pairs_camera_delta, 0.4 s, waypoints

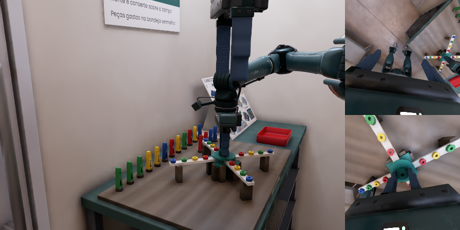R 155 104 818, 1 97 23, 4 -23 97, 29. L 82 -68 393, 1 97 23, 1 -23 97, 110. Base. Camera 387, -1 -97 -23

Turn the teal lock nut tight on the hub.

R: position x=+0 y=+1 z=+0 rotation rx=+0.3 ry=+49.6 rz=+12.0 grip=-5 | L: position x=+0 y=+0 z=+0 | base forward=+0 left=+0 turn_left=+0.0
